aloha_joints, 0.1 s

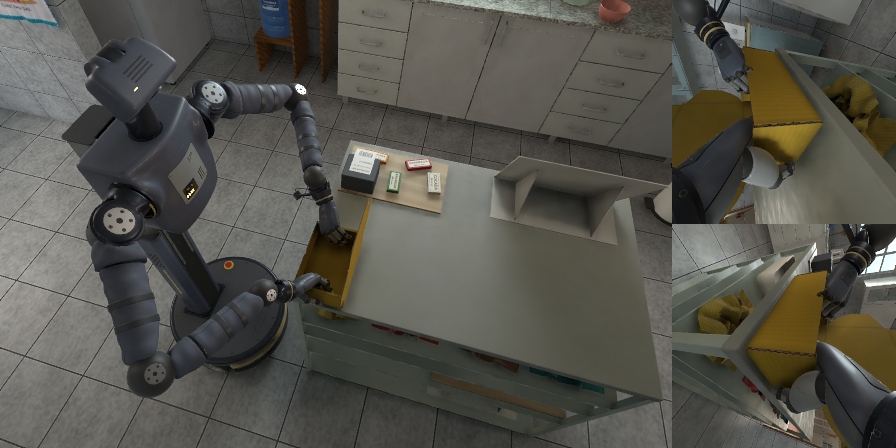R joints 53 51 -86 115 23 -33 -12, 511 -110 892, 66 -7 -75, 9 100 -2, 5, tips 14 38 123, 21 57 124, 4 58 125, -12 59 121, -27 58 110. L joints 52 53 -84 114 29 -29 -18, 515 121 892, 66 5 -75, -6 100 0, 6, tips 16 -37 123, 21 -58 125, 4 -59 125, -12 -60 122, -27 -63 109. Torso joints 759. Base. Camera 678 -565 2002, -15 54 -83, 96 27 1
[0.901, 0.925, -1.457, 1.983, 0.508, -0.509, -0.315, 0.07, 0.016, -0.037, 0.123, 0.021, -0.058, 0.125, 0.004, -0.059, 0.125, -0.012, -0.060, 0.122, -0.027, -0.063, 0.109, 0.924, 0.889, -1.496, 2.002, 0.402, -0.575, -0.201, 0.05, 0.014, 0.038, 0.123, 0.021, 0.057, 0.124, 0.004, 0.058, 0.125, -0.012, 0.059, 0.121, -0.027, 0.058, 0.110, 0.759, 0.000, 0.000, 0.000]

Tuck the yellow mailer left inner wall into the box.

[0.913, 0.908, -1.459, 1.944, 0.518, -0.492, -0.326, 0.00, 0.015, -0.043, 0.121, 0.021, -0.055, 0.124, 0.004, -0.058, 0.124, -0.012, -0.060, 0.121, -0.027, -0.062, 0.109, 0.951, 0.876, -1.510, 1.954, 0.439, -0.524, -0.234, 0.00, 0.016, 0.056, 0.116, 0.021, 0.053, 0.123, 0.004, 0.053, 0.122, -0.012, 0.057, 0.121, -0.027, 0.057, 0.110, 0.759, 0.000, 0.000, 0.000]
